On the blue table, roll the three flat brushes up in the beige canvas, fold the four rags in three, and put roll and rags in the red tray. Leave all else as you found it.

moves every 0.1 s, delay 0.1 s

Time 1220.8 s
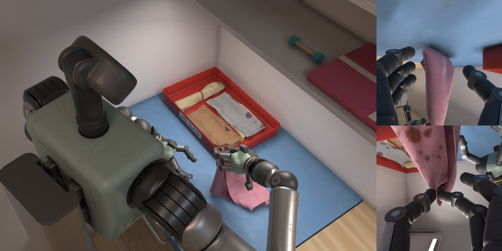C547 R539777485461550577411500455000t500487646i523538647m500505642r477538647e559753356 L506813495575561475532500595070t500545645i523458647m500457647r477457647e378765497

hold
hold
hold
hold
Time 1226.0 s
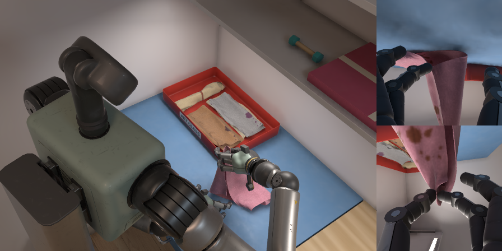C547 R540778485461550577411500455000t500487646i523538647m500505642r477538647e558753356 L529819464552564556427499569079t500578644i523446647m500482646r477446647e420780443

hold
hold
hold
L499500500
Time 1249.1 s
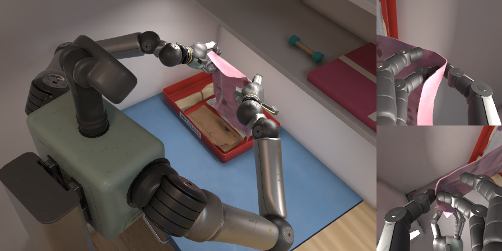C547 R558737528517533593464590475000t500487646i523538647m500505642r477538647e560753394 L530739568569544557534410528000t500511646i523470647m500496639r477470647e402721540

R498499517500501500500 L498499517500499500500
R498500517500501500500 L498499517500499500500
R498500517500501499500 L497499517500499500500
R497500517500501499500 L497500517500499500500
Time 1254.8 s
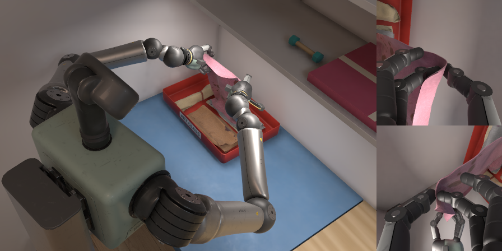C547 R553759551519538590459587472000t500487646i523538647m500505642r477538647e553762412 L526761591560550562534413536000t500511646i523470647m500496639r477470647e403733540

R493504493499500501500 L493503494499498501500
R492504493499500501500 L493503493499499501500
R493503494499500502500 L493503493499499502500
R493504494 L493503494499498502500
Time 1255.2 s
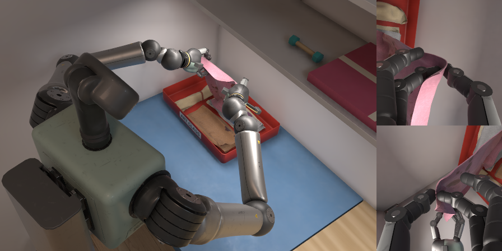C547 R550761549518540590457585470000t500487646i523538647m500505642r477538647e552764411 L522763589558552563535415539000t500511646i523470647m500496639r477470647e402734539

R494504494499500502500 L494503494499498501500
R494504493 L494504493498499501500
R493503493499500502500 L493504493498499502500
R493503494 L493503494
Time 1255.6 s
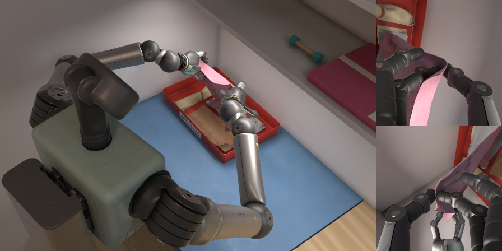C547 R547763546517542589455584469000t500487646i523538647m500505642r477538647e552766410 L520766587555555563536416542000t500511646i523470647m500496639r477470647e401734539

R495502495e495504500 L495502495499499501500
R496503496499500501500 L496501496
hold
hold
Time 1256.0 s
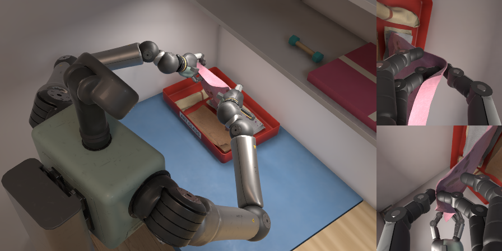C547 R546765545517544588454583468000t500487646i523538647m500505642r477538647e550767409 L518767585554556563536417543000t500511646i523470647m500496639r477470647e400734539

hold
L500499498
L500499498
hold
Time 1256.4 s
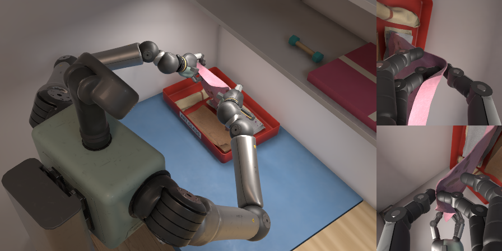C547 R546765545517544588454583468000t500487646i523538647m500505642r477538647e550767409 L518767585554556563536417543000t500511646i523470647m500496639r477470647e400734539

hold
hold
R500499498
hold
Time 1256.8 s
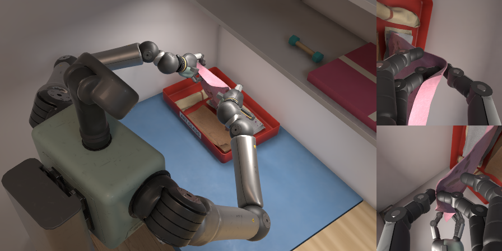C547 R546764545517543589454583468000t500487646i523538647m500505642r477538647e550767409 L518767585554556563536417543000t500511646i523470647m500496639r477470647e400734539

hold
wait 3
R499498497 L499498498500499500500
R497497496501500500500 L498497497
R496496495 L496497495
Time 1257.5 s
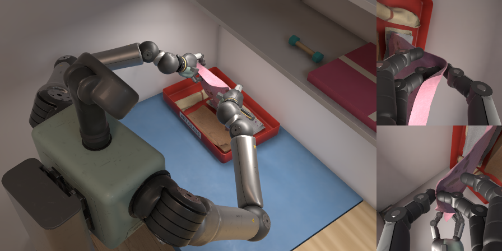C547 R545764545517543589454583468000t500487646i523538647m500505642r477538647e550767409 L518767585554556563536417543000t500511646i523470647m500496639r477470647e400734539

R494496495 L494497494501499501500
R494497495 L494496494501498501500
R494497494 L495496494
R494497494 L495497494500499500500
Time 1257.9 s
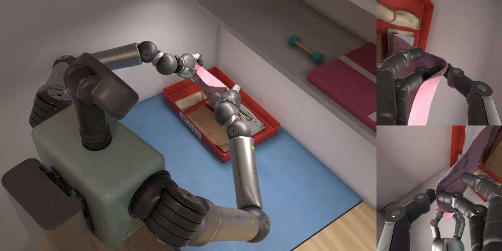C547 R543763543517543589454583469000t500487646i523538647m500505642r477538647e550768408 L515766583552556564536417543000t500511646i523470647m500496639r477470647e399734539

R494497494 L494497494500499500500
R494497494 L494497494500498500500
R494496494 L494497494
R494497494 L495497494500499500500
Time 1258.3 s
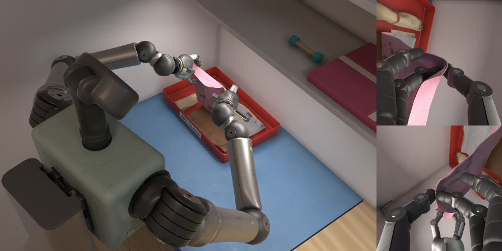C547 R540762541517543589454583469000t500487646i523538647m500505642r477538647e550768407 L513765581551556565535417544000t500511646i523470647m500496639r477470647e398734539

R494497494 L494497494500498500500
R494497494 L494496494
R494497495 L494496494500499500500
R495498495 L495497495
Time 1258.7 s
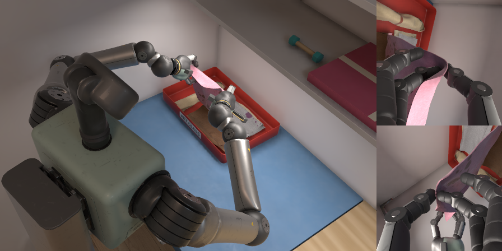C547 R538761539517543589454583469000t500487646i523538647m500505642r477538647e549769406 L510764579550556566534417545000t500511646i523470647m500496639r477470647e396734539

R496498496501500500500 L497498496500499500500
hold
L500499497
hold
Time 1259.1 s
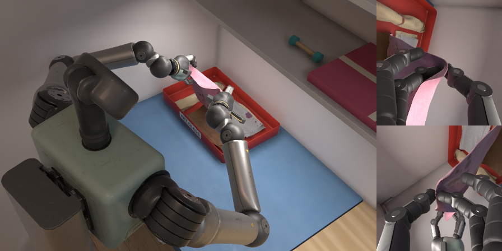C547 R537761538517542589454583469000t500487646i523538647m500505642r477538647e549769406 L509764579549556567533417545000t500511646i523470647m500496639r477470647e396734539

hold
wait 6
R499501498 L499500498
R498504498499500501500 L499503498500500501500
R498506497499500502500 L498506498499500501500
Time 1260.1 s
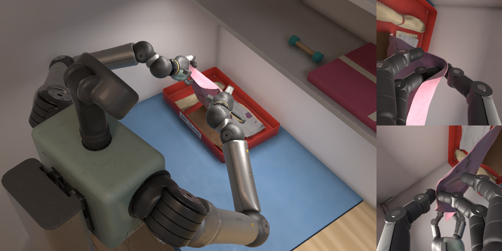C547 R536762538517542589454583469000t500487646i523538647m500505642r477538647e549769406 L509764578549556567533417545000t500511646i523470647m500496639r477470647e396734538

R498508497499500502500 L498508497498499501500
R498510497499500502500 L497508497
R498509497499500502500 L498508496499500502500
R498509496499500501500 L497508497499500502500
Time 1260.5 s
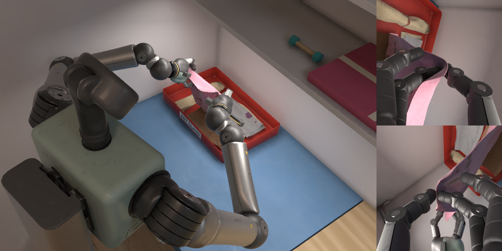C547 R535766538515545588451581467000t500487646i523538647m500505642r477538647e548771405 L508768578548558566534419547000t500511646i523470647m500496639r477470647e396735538

R498509497499500501500 L498508497498499501500
R498509497499500502500 L498509498498499501500
R497509497499500502500e494505499 L498509498
R498510497499500502500 L498509497499500501500
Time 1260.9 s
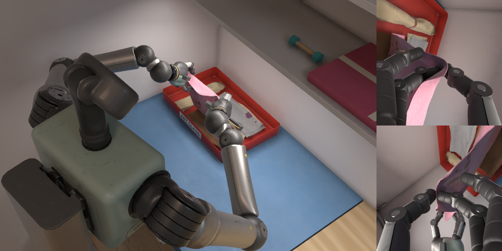C547 R535770537514547587449579466000t500487646i523538647m500505642r477538647e547772403 L507773577546561564535421550000t500511646i523470647m500496639r477470647e396736538

R498509498499500502500 L498508497498500502500
R499509497499500501500 L498509497498499502500
R499510497499500501500 L499509497
R499510497499500502500 L499509497499500501500
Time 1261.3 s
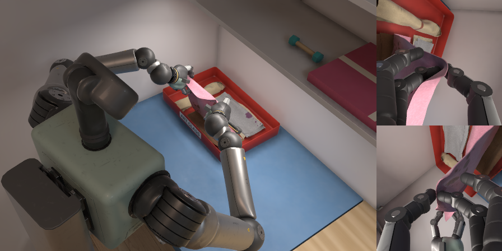C547 R534775536513548586447577465000t500487646i523538647m500505642r477538647e546773402 L506777577544564563537423552000t500511646i523470647m500496639r477470647e396737537

R498509498499500502500 L498509498498500501500
R498509498499500502500 L498509498498499501500
R499509498499500502500 L499509498499499501500
R500507498 L500507498499500501500
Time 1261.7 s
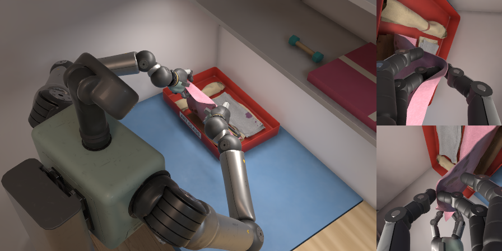C547 R533779536512550586445575463000t500487646i523538647m500505642r477538647e545774401 L506782577543566562537425554000t500511646i523470647m500496639r477470647e397739537

R499505498499500501500 L500504498499500501500
L500501498
hold
L499499498
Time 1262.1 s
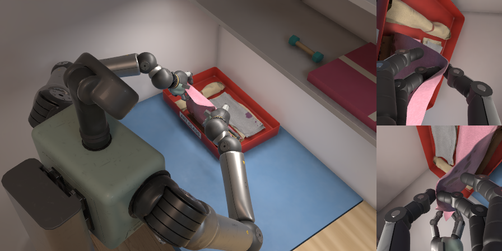C547 R533781536511552585444574462000t500487646i523538647m500505642r477538647e545775401 L506784576542567561538426555000t500511646i523470647m500496639r477470647e397739537

hold
hold
hold
hold
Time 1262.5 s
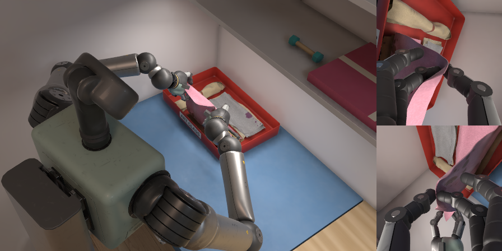C547 R533781536511552585444574462000t500487646i523538647m500505642r477538647e545775401 L505784576542567561538426555000t500511646i523470647m500496639r477470647e397739537

hold
hold
hold
hold
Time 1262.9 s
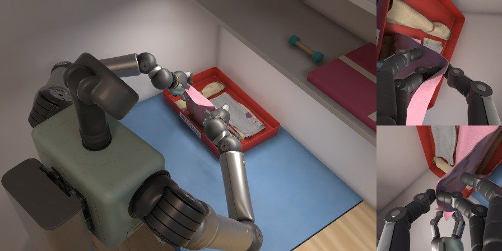C547 R533781536511552585444574462000t500487646i523538647m500505642r477538647e545774401 L505784576542567561538426555000t500511646i523470647m500496639r477470647e397739537

hold
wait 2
R501502499 L501501499
R502505499 L502504499
R504507500501500500500 L503507500
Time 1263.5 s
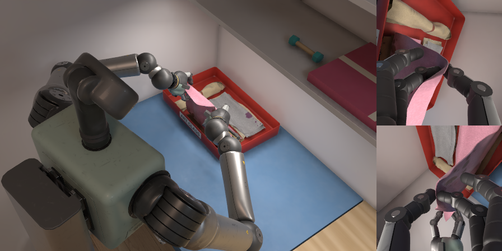C547 R533783536511552585444574462000t500487646i523538647m500505642r477538647e545774401 L506785576542567561538426555000t500511646i523470647m500496639r477470647e397739537

R505508501 L503508501500501500500
R506509502 L504508502
R506508503 L505508503500502500500
R506507504 L507507503500502500500
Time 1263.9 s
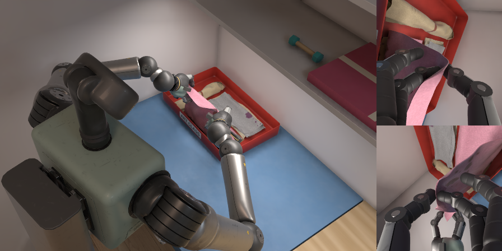C547 R536787538511551585444574463000t500487646i523538647m500505642r477538647e545774401 L508789578543567560539426555000t500511646i523470647m500496639r477470647e397740536

R507507504 L507506504500502499500
R509506504 L508506505500502499500
R509506504 L508506505501503500500
R509506505499500501500 L508506504
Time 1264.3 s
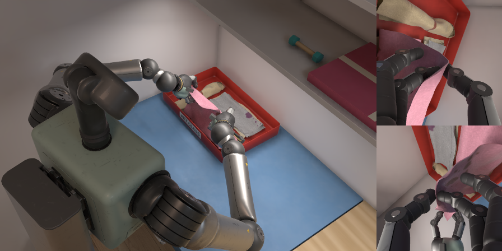C547 R539790540511551585444574463000t500487646i523538647m500505642r477538647e546774402 L511792581545567559541426553000t500511646i523470647m500496639r477470647e399741536

R508506505 L508506504500502500500
R508506504 L508506505500502500500
R508507503 L508506505500502500500
R508506504 L508506504500502500500
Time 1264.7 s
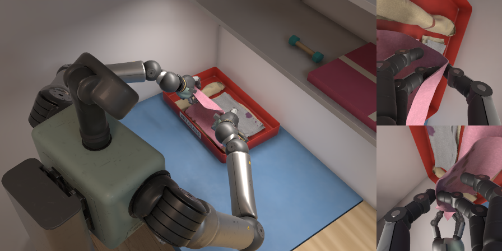C547 R543793543510552585444573462000t500487646i523538647m500505642r477538647e546773404 L515796583547567557542426552000t500511646i523470647m500496639r477470647e402742536

R508507504e497500506 L507506504500502500500
R507507504500500501500 L507506504500502500500
R507507504 L507506504501502500500
R508506504 L507506504501502500500
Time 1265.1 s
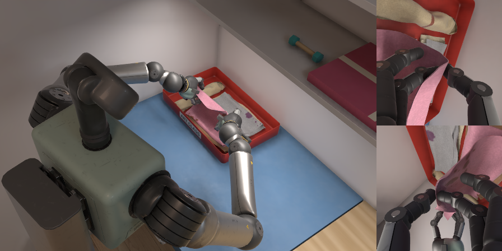C547 R546797546510552585443573462000t500487646i523538647m500505642r477538647e545772406 L518799586549567556544426550000t500511646i523470647m500496639r477470647e405742536

R508506503 L508507503500502500500
R508506503500500501500 L507507504
R508507504499500501500 L507507504500502500500
R507507504 L507506504
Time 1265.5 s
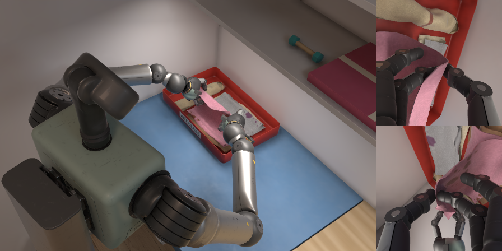C547 R550800548509553584442572461000t500487646i523538647m500505642r477538647e545771408 L522803588550567555545426549000t500511646i523470647m500496639r477470647e408743536

R507507504 L507506503500502500500
R507507504500500501500 L507506504
R507506503 L507506504500502499500
R506505502 L506505502
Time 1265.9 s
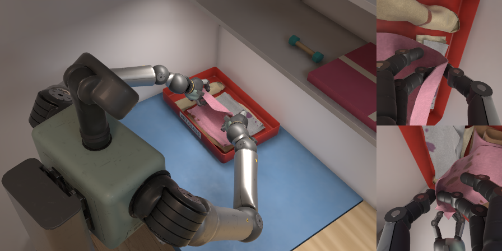C547 R553804550509553584442571461000t500487646i523538647m500505642r477538647e545770411 L525806590552567553546426548000t500511646i523470647m500496639r477470647e411744536

R504503501 L503503502
R502501500
L501499499
hold
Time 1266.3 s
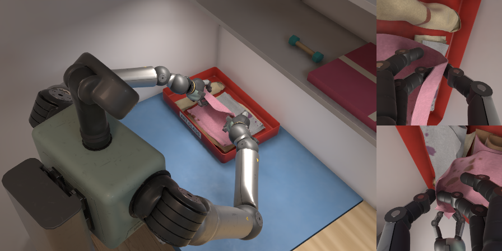C547 R554805551509553584442571461000t500487646i523538647m500505642r477538647e545770412 L526807591552567553546426548000t500511646i523470647m500496639r477470647e413745535

L500499498
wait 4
L499499498
hold
hold
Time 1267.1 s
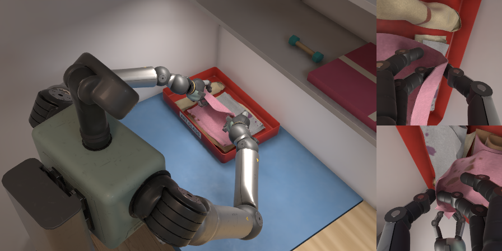C547 R554805551509553584442571461000t500487646i523538647m500505642r477538647e545770412 L526807591552567553546426548000t500511646i523470647m500496639r477470647e412745535

hold
Ri500494501r500494501
hold
Ri500494500r500494500
Ri500493500r500493500
Ri500493500r500493500
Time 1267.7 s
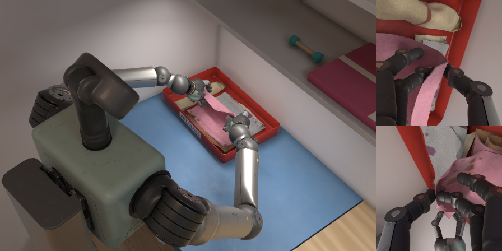C547 R554805551509553584442571461000t500487646i523532647m500505642r477532647e545770412 L526807591552567553546426548000t500511646i523470647m500496639r477470647e412745535

Ri500493500r500494500
Ri500493500r500494500
Ri500493500r500493500
hold
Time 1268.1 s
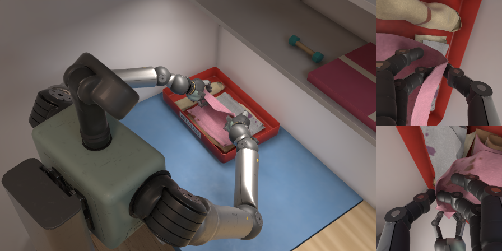C547 R554805551509553584442571461000t500487646i523523647m500505642r477524647e545770412 L526807591552567553546426548000t500511646i523470647m500496639r477470647e412745535

Ri500497499
hold
hold
Li500506500r500506500
hold
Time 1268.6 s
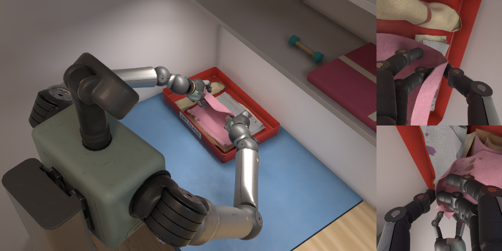C547 R554805551509553584442571461000t500487646i523519646m500505642r477520647e545770412 L526807591552567553546426548000t500511646i523471647m500496639r477472647e412745535

Li500506500r500506500
Li500506500r500506500
Li500505500
hold
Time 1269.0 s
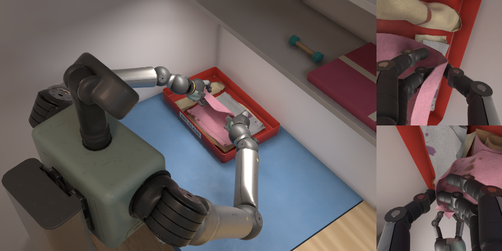C547 R554805551509553584442571461000t500487646i523519646m500505642r477520647e545770412 L526807591552567553546426548000t500511646i523479647m500496639r477479647e412745535

hold
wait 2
R502501500499500501500 L502501500500501501500
R503503501498500502500 L503503501499501502500
R504505502498500503500 L504505502498501502500
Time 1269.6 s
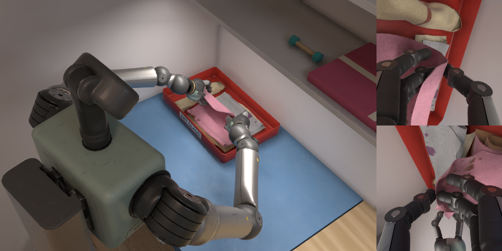C547 R554805551508554583441570460000t500487646i523519646m500505642r477520647e545769413 L526808591552567552548426548000t500511646i523480647m500496639r477480647e414745535

R504507501498501504500 L504505502498502502500
R502507500498500504500 L502506502498502503500
R501506499497500504500 L501506500498502503500
R500506499496500505500 L500506499497502504500
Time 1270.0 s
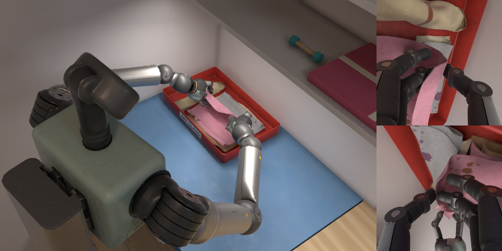C547 R556809552506558581437566458000t500487646i523519646m500505642r477520647e545768416 L528811593551571549551430549000t500511646i523480647m500496639r477480647e418744535

R499505498495501506500 L499505498495501505500
R496505496494501508500 L497505497494501506500
R495505495493501508500 L495505495494502507500
R494504495493501508500 L494504494494502507500
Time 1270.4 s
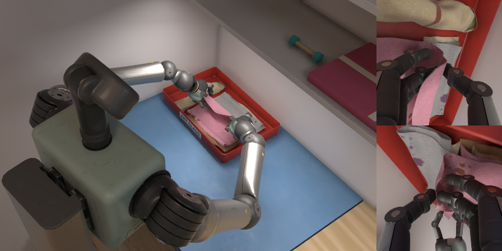C547 R555812552500565576431555454000t500487646i523519646m500505642r477520647e544766419 L527815592546578542558438553000t500511646i523480647m500496639r477480647e423743535

R493504495493501508500 L493503494494501507500
R494505494493501508500 L492503494494501508500
R494504494493500508500 L494503495494501508500
R494503495493500508500 L495503495493501508500
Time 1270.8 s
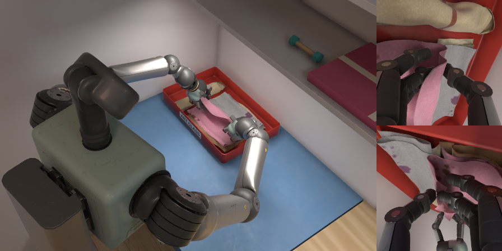C547 R552814550493572569424541449000t500487646i523519646m500505642r477520647e543763424 L524817590538586534565449556000t500511646i523480647m500496639r477480647e429740536

R494504495493501507500 L495502495493502508500
R494504495493501507500 L495502494493502508500
R495503495493500507500 L495502494494501508500
R495503495494500506500 L495501495495501507500
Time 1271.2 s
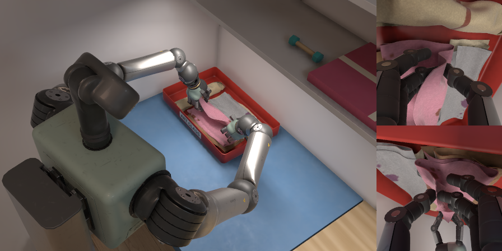C547 R549817548486578561420527446000t500487646i523519646m500505642r477520647e542758430 L522819588528593523572464559000t500511646i523480647m500496638r477480647e439736534

R496502496496500504500 L496500496496501505500
L497499497498500503500
hold
R499498498
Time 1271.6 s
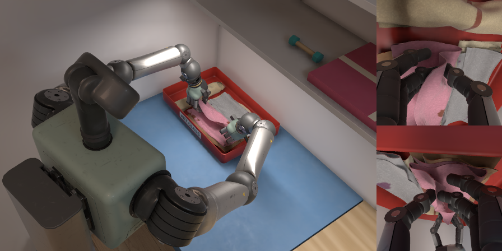C547 R548818547482580557419521445000t500487646i523519646m500505642r477520647e542757432 L520819588522596518574471561000t500511646i523480647m500496638r477480647e443734533

hold
hold
hold
R499499498499501502500 L499498497499501501500
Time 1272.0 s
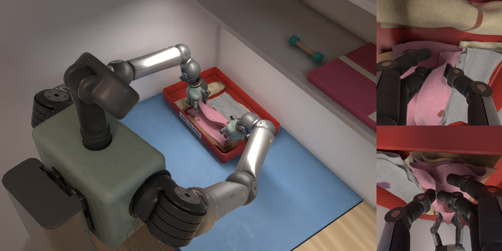C547 R548818547482580557419521445000t500487646i523519646m500505642r477520647e542757432 L520819588522596518574471561000t500511646i523480647m500496638r477480647e444734533

R498500497498501503500 L498498496498501503500
R497501496497500503500 L497499496497501504500
R496502495496500504500 L496498498497501505500
R496501496495500505500 L498492505499501504500e539483481
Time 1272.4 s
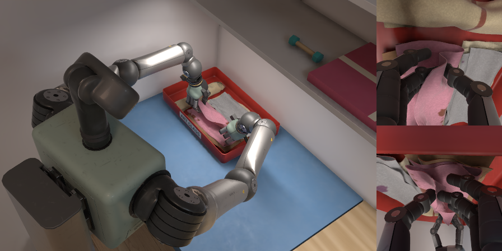C547 R547819546479582553418514445000t500487646i523519646m500505642r477520647e542754434 L519820587517597514577478560000t500511646i523480647m500497638r477480647e452730530

R495500496495500505500 L496498495497501505500e538483480
R495500496495500505500 L494510480494503507500e518497488
R495501495495500504500 L493508481494503507500e494514500
R496500496496500503500 L489500494496501506500e487515505
